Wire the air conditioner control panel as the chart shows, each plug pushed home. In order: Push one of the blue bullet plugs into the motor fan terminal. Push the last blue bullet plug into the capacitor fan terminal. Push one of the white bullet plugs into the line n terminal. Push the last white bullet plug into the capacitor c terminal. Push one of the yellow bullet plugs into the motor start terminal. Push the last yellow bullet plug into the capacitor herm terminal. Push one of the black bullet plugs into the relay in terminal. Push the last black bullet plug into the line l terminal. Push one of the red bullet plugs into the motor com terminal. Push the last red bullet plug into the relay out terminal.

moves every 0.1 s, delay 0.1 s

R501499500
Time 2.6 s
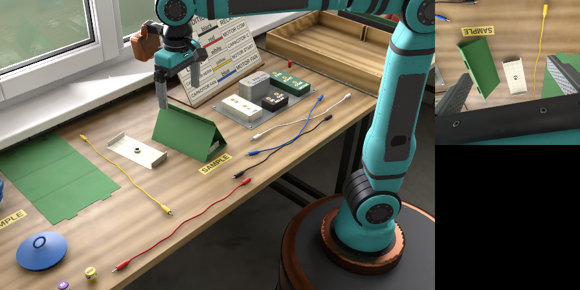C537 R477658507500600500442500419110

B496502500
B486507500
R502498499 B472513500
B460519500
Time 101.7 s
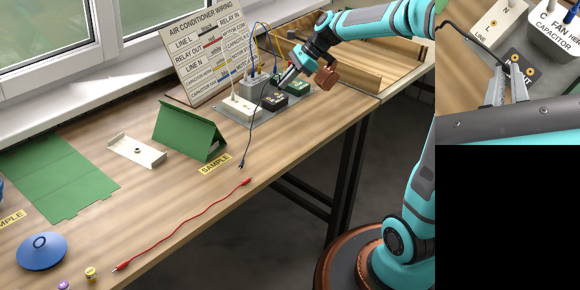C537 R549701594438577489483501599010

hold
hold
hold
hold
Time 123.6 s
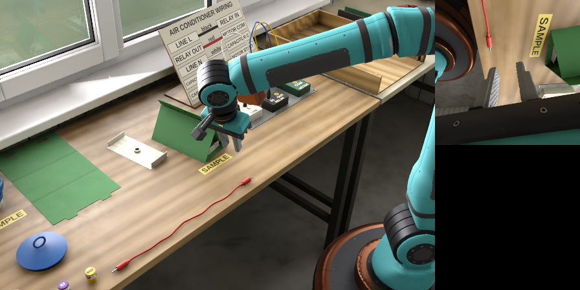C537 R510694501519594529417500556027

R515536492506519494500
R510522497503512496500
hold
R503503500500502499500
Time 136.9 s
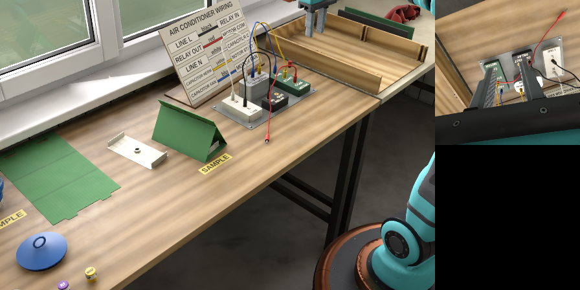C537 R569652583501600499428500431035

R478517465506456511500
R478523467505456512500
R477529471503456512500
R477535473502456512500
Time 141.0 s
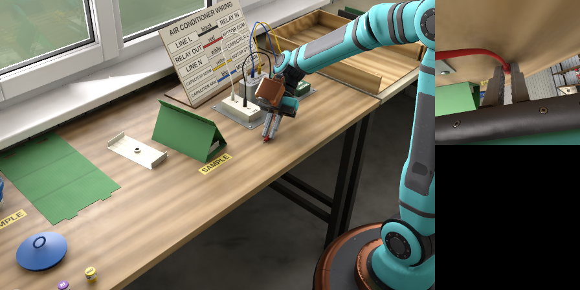C537 R537719549468564431591500458011

hold
hold
R504491504502500499500
R507481509505499497500
R512464515510498496500
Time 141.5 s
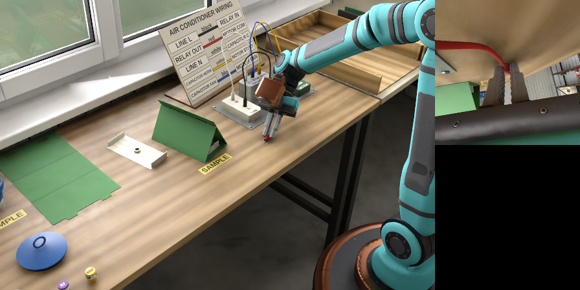C537 R538718550468565431591500458010

R516451520514497494500
R519439525518495492500
R520431528521494491500
R520427529524492490500
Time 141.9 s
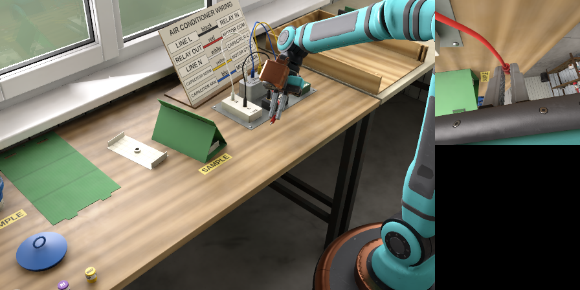C537 R542703557475576441592500461010

R520424529526491490500
R519424529527490491500
R517424529529488491500
R514426530531486492500
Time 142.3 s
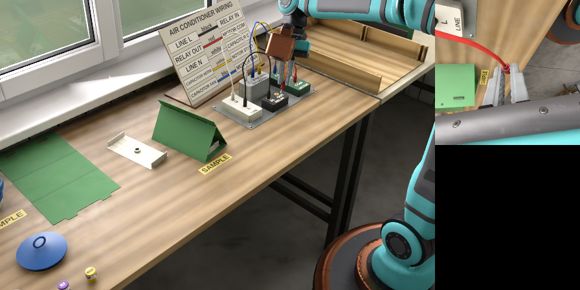C537 R548680566488592463596500471010

R512430531533484493500
R509442531535480495500
R506458531536477496500
R502487529537475498500
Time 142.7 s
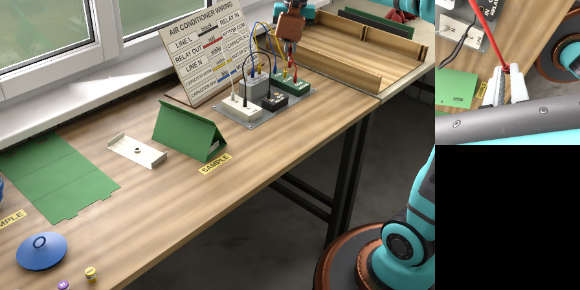C537 R552658577499600501600501492010

R500515526536475500500
R498543522533475503500
R498561518530477504500
R498573516526479506500
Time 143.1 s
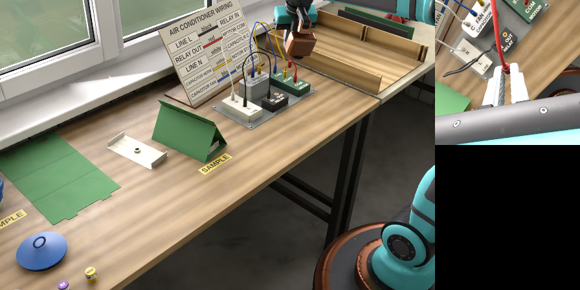C537 R552664585494594533599500516010

R497579514523482506500
R496576513519485506500
R495570513515488506500
R495557511511490505500
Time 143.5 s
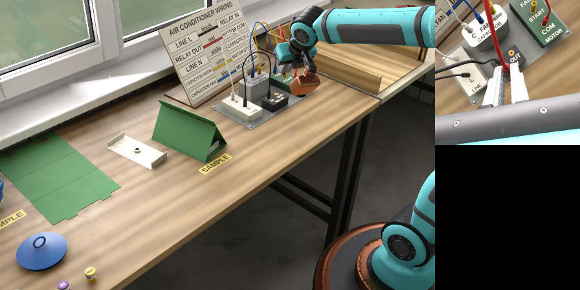C537 R551687590481583553594499534010

R496545509508493504500
R498528505
R499515502
hold
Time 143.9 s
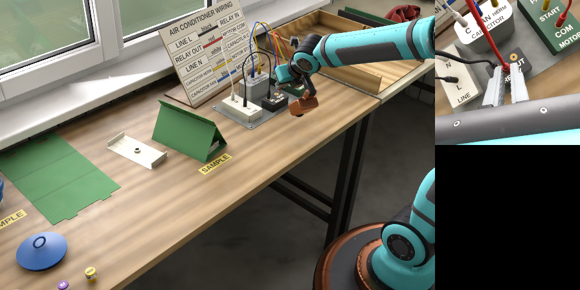C537 R549701593474577558591500541010

hold
R501500500
hold
R501499501
R500501508
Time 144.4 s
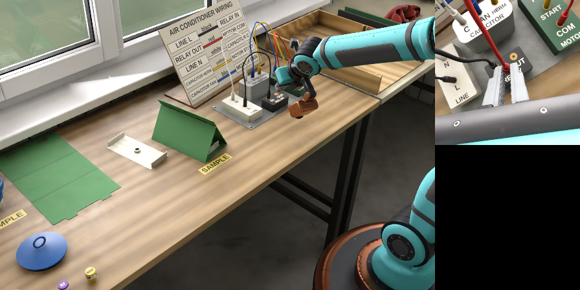C537 R549702593473577558591500542010

R499504516
R499506522
R499507522
R500506516501500500500
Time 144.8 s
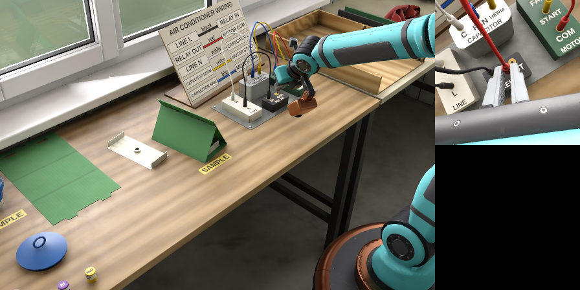C537 R549703598473577558591500542010

R500505509
hold
hold
hold
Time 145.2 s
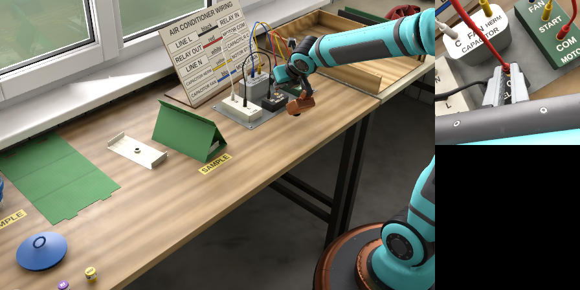C537 R548705602474576559591500542010

hold
R501500499
R501502499
R500504499
R500506499
R500506499
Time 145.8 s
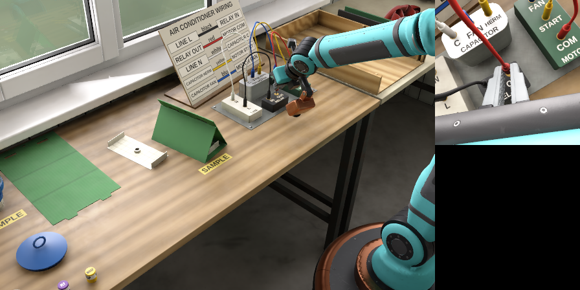C537 R548706602473576559591500542010

R501507499
R500508499
R500508499
R500508499
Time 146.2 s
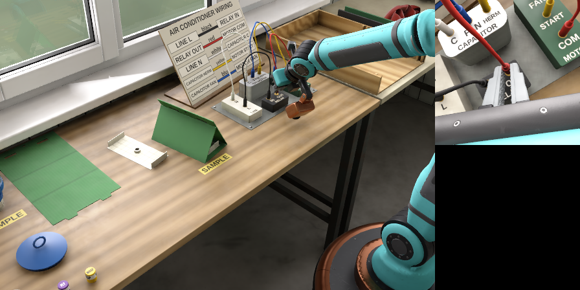C537 R548708602473576559591500541010

R500509499
R500510499
R500511499
R500510499
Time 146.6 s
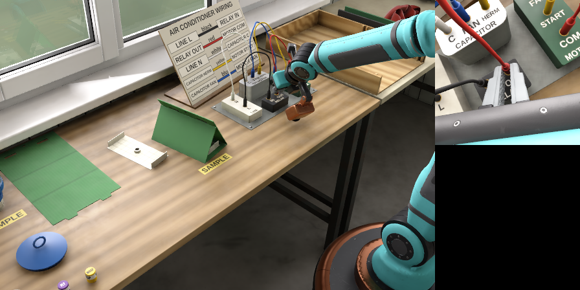C537 R548710601473576560591500541010

hold
hold
hold
R501504499
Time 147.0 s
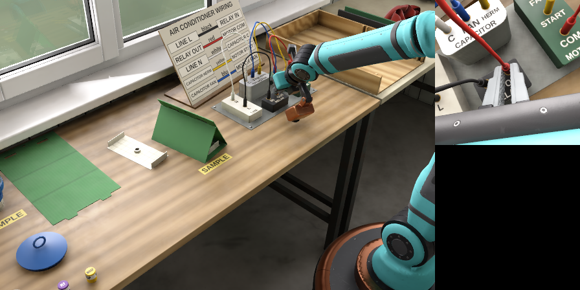C537 R548710601473575560591500541010

R501499499499500500500
R501497499
R501497499500500500500
hold
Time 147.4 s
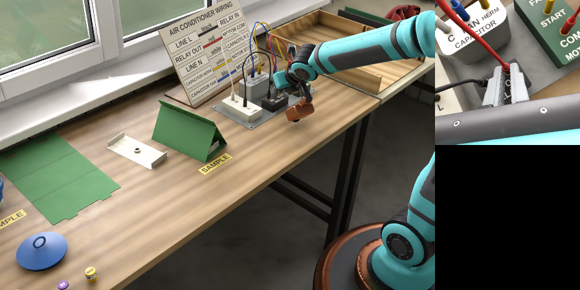C537 R548710601473575560591500541010

hold
hold
hold
R501499499
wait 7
R501499499500500500511
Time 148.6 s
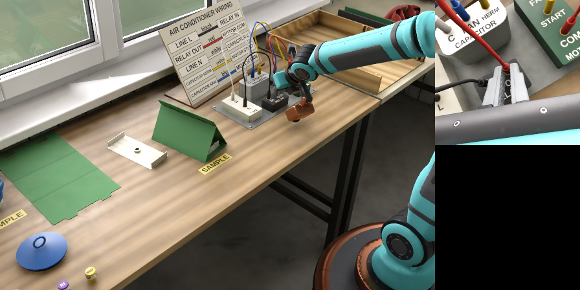C537 R548710601473575560591500542010

hold
hold
R500499500
R501497499
R505489494
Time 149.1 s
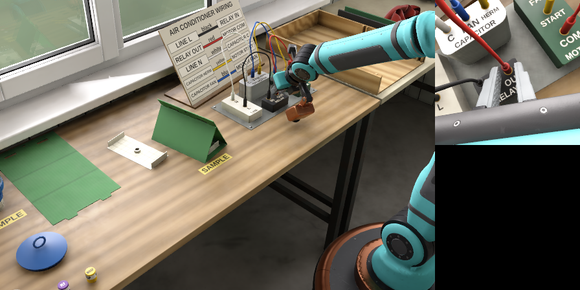C537 R549710601473575560591500542021

R510479488499500500500
R516465479
R520454472498500499500
R522445466497500498500
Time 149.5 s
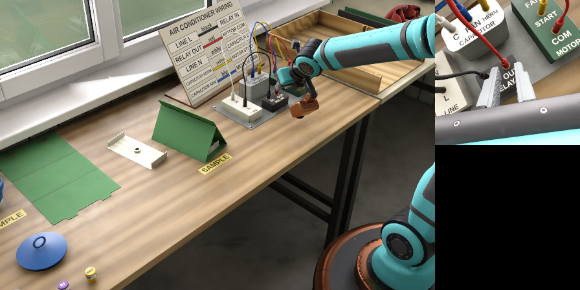C537 R553701596473576559591500542021

R522439463496501498529
R519436462494501498500
R516434462493501497500
R512432464492500497500
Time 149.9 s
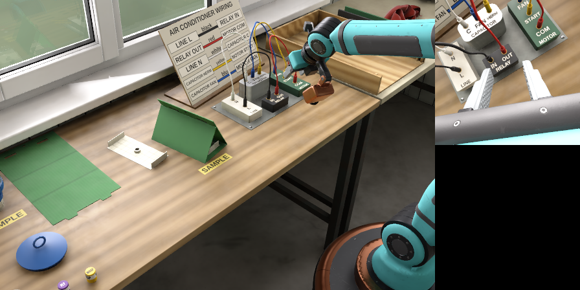C537 R559682585475580555591500541050

R509431466492500497500
R507435470493499497500
R506441476
R505451482497499499500
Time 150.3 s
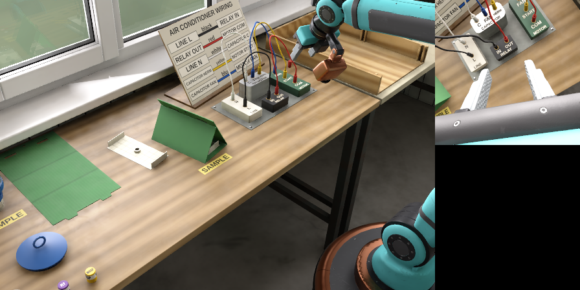C537 R561663576478584549591500541050

R503462487498500499500
R502476492
hold
hold
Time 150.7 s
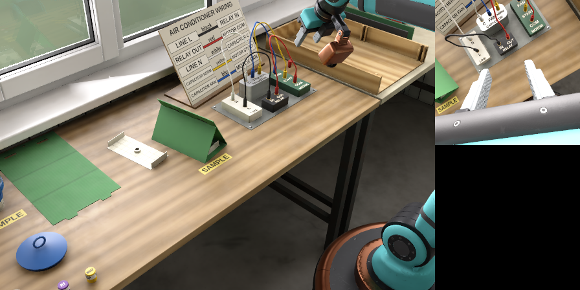C537 R562652572479585547591500541050

hold
hold
hold
hold
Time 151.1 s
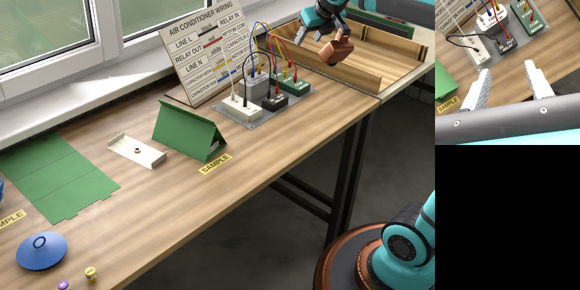C537 R562652572479585547591500541050

hold
hold
hold
hold
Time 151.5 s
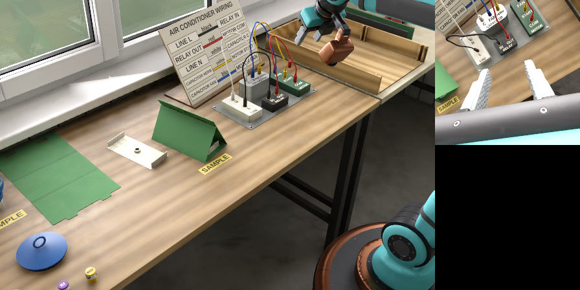C537 R562652572479585547591500541050

done
